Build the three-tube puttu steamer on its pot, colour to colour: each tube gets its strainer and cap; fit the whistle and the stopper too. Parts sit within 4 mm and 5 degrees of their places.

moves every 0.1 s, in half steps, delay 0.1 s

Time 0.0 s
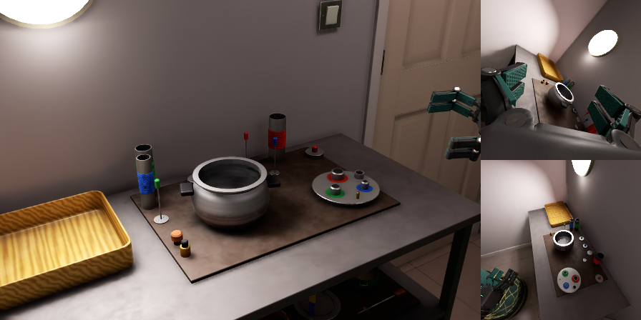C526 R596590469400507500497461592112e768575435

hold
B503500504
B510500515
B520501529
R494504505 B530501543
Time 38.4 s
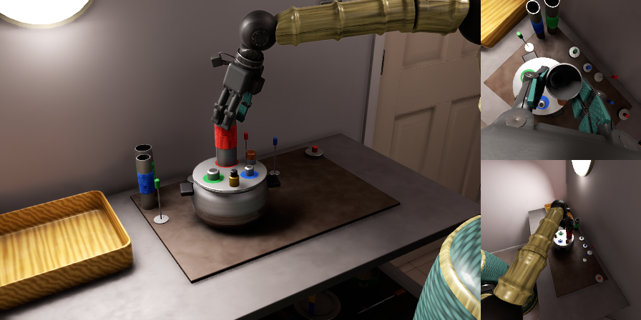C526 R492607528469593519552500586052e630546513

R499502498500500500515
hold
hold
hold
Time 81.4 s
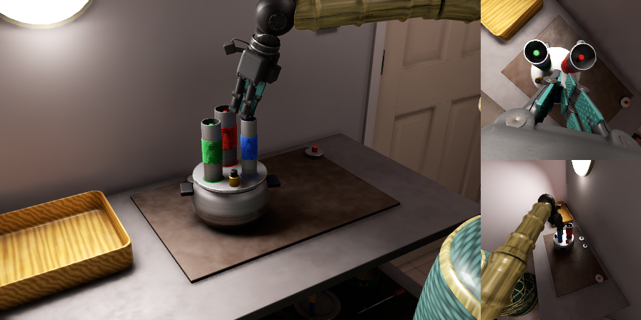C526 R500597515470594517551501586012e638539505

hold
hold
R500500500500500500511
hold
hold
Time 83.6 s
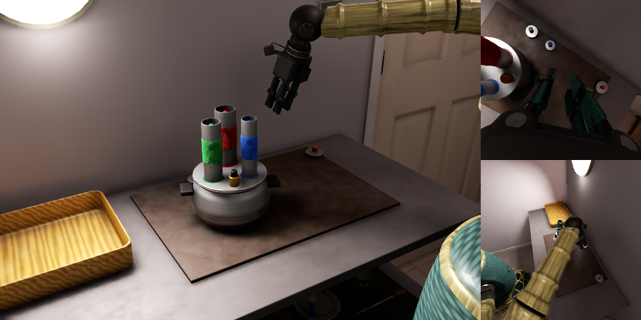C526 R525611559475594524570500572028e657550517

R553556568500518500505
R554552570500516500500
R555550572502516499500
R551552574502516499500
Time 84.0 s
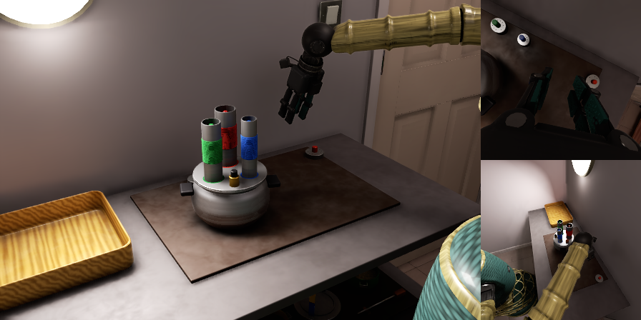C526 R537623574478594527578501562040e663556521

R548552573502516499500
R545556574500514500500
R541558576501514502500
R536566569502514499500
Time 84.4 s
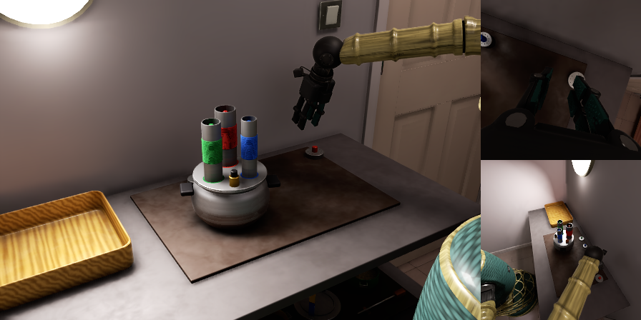C526 R548635590482594529585500553040e668563525

R531568558502512499500
R518558540502508499500
R512546521
R502524505
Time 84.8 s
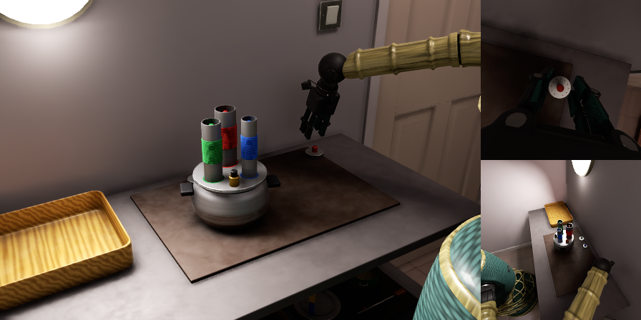C526 R555649603484594531589500545040e668569530

R500506500
hold
R499498498
hold
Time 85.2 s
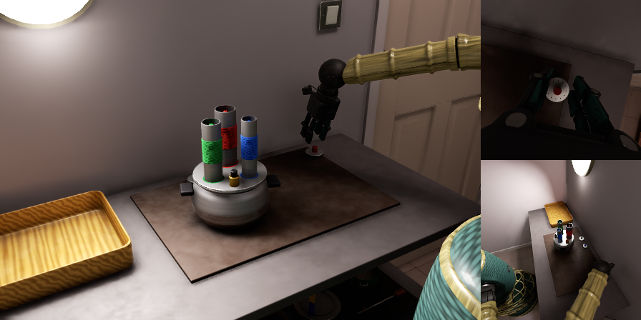C526 R556653604484594532589500545040e668570530

hold
hold
R499498498
hold
R499498498
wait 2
R499516498
R500534500500502500500
R501538502
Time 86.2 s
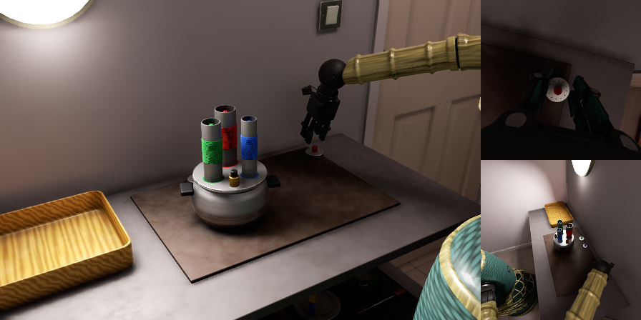C526 R555653604484594532589500545040e668570531

R500530500
R499516498
R499506498
hold
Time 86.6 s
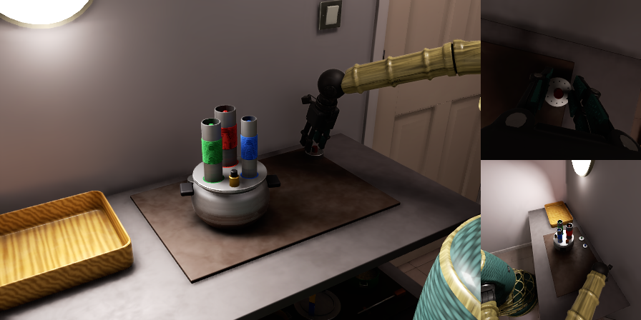C526 R555660604485594532590500544040e667572532

R500498500500500500460
hold
R499498498
hold
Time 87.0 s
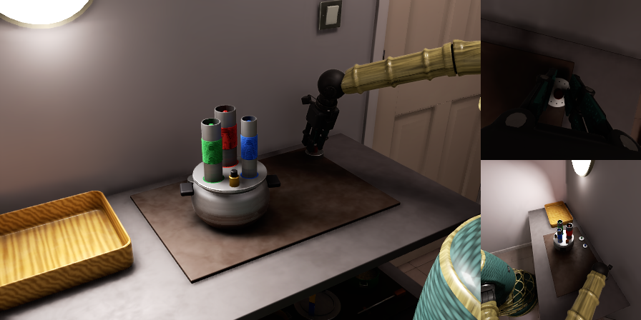C526 R555660604485594532590500544017e667572532

hold
hold
R496474495500498500500
R490448487501496502500e501478487
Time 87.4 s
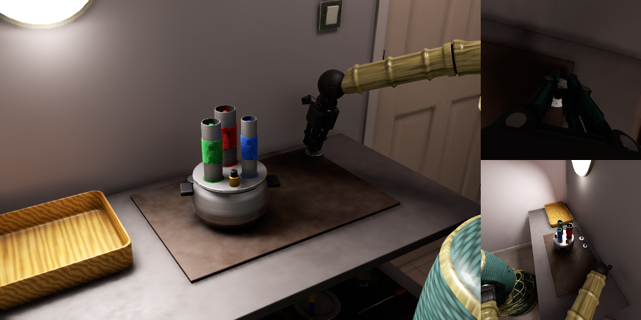C526 R555660604485594531590500544017e667572532

R475426470501494502500e497468479
R461418454502490499500
R452418443502486499500
R446418439501486502500
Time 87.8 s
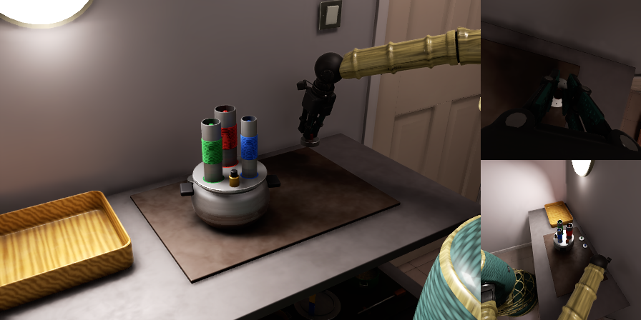C526 R549644597482593532587500550017e666566528

R444422435501484502500
R444424435501484502500
R444426435501482502500
R444424435501482502500
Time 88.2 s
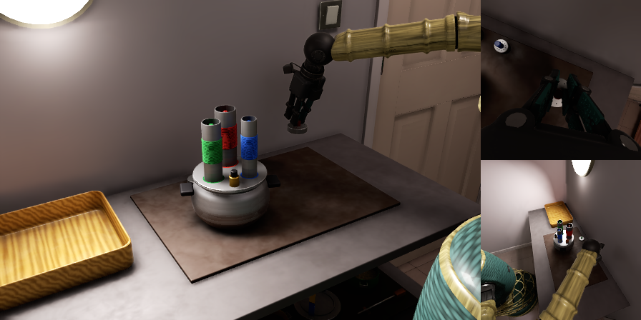C526 R537627583477593530580500560017e662559524

R442426436501482502500
R442428436501482502500
R442428434501482502500
R443430432501482502500
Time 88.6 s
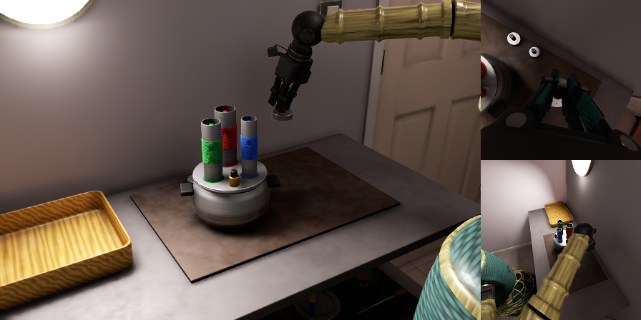C526 R524611570473592527571500570017e657554520

R441430432503482501500
R441432432503482501500
R440436431501484502500
R439440429501484502500
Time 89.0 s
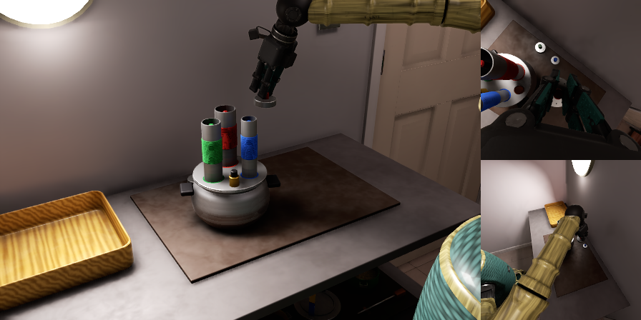C526 R511597555469592525561500579017e648548516

R436448426501484502500
R436458426501488502500
R445480437501492502500
R461496454501494502500
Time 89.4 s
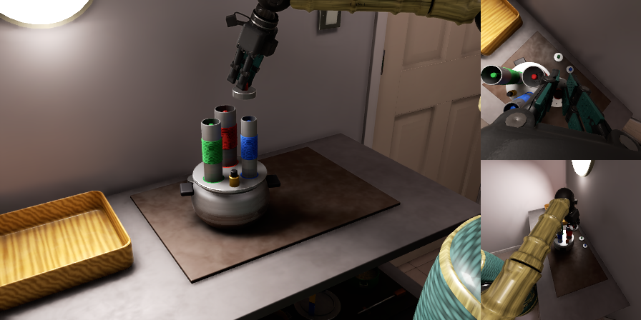C526 R497586540465591522553499585017e638543511

R480502476
hold
R500500500
hold
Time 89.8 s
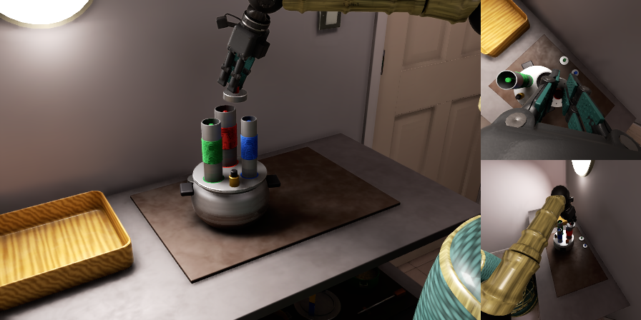C526 R494587535464591522552500586017e634542509

hold
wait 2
R501500502
hold
hold
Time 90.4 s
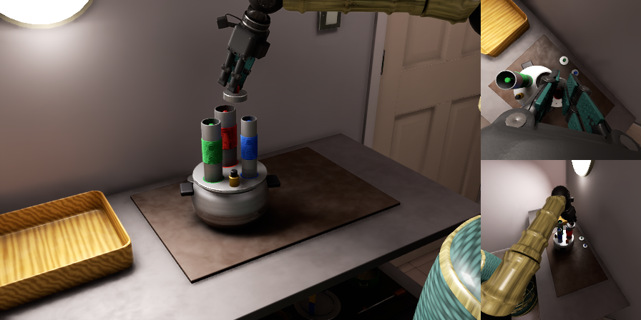C526 R494587536464591522552500586017e634542509

hold
R488504488
R477510478e477492488
R472514473e475492487
R476514476e478496490
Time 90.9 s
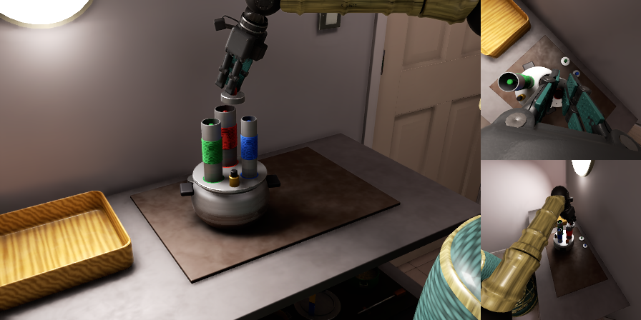C526 R491588534464591522552500586017e632542508

R485514487e485500496
R491514500
R495512502
R496510502499500498500
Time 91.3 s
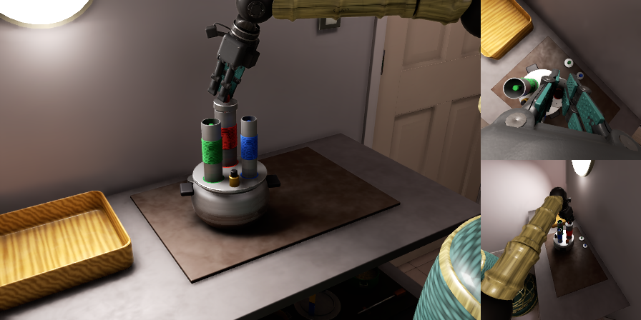C526 R488591531465591522552500586017e628542507

R496512502498500495500
R496514500494500492500
R496514500494500492500
R498512501498500495500
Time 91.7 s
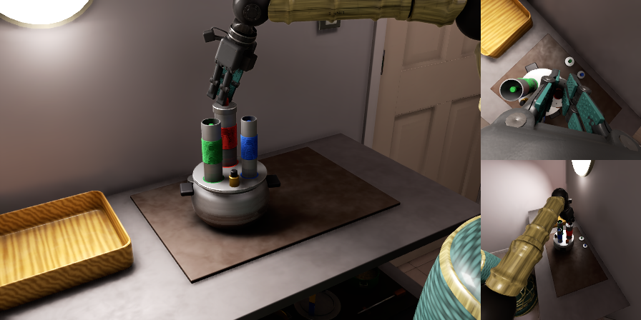C526 R487594531468593520552500586017e625543508

R500506500
hold
R500504500499500498500
hold
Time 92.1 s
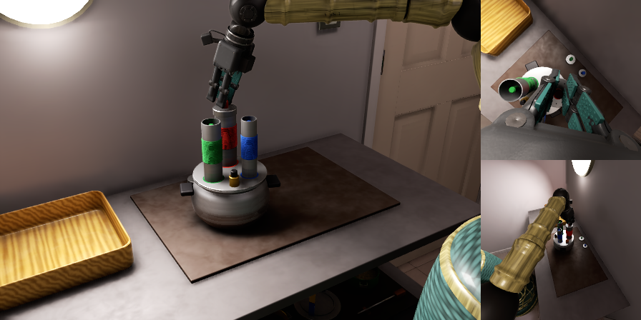C526 R487595531470593519552500586017e624543509

hold
R500504500500500500515
hold
hold
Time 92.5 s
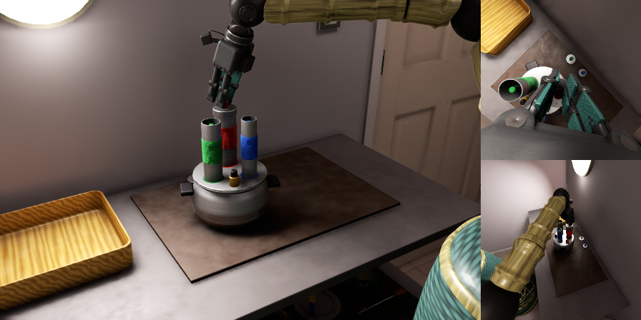C526 R487595531470594518552500586017e624543509

hold
hold
hold
R513478499
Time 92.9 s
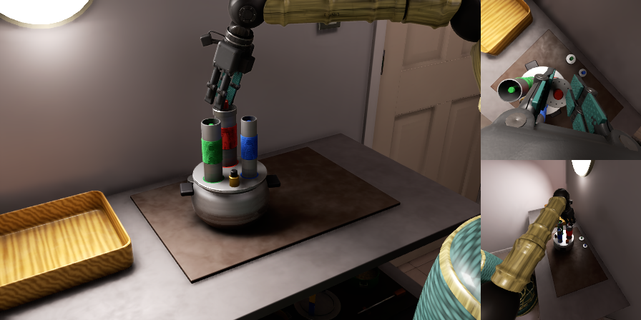C526 R486596531470594518552500586032e624543509

R527454497500498500500
R551434497500496500500
R567430503500494500500
R564436524500494500500
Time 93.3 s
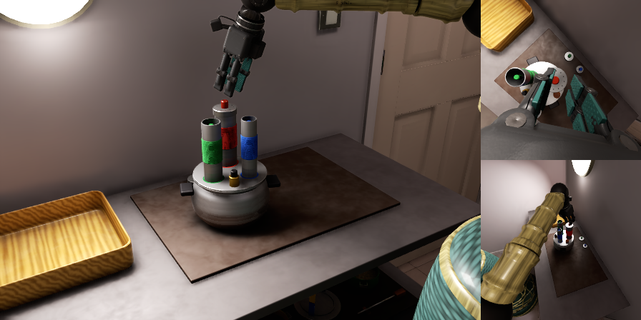C526 R494585531470594518550500587032e630542508

R545448546500494500500
R505470570500492500500
R473494585500492500500
R446526579500492500500
